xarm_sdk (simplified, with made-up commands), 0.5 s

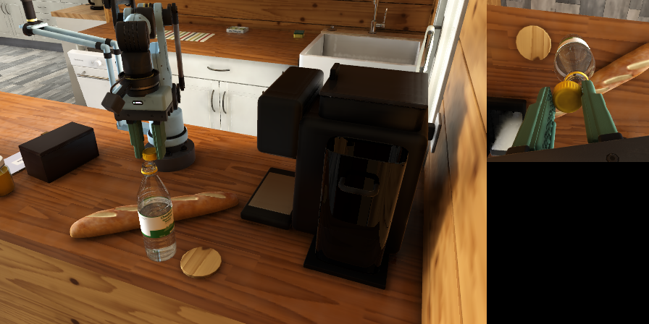R 373 211 268, 0 1 -100, 28 -96 -1, 30. Camera 918 625 633, -80 -32 -51, -37 93 -1
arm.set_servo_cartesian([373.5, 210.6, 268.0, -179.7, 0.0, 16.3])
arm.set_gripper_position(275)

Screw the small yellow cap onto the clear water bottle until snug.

arm.set_servo_cartesian([372.8, 202.5, 264.4, -180.0, 0.1, 16.3])
arm.set_gripper_position(0)
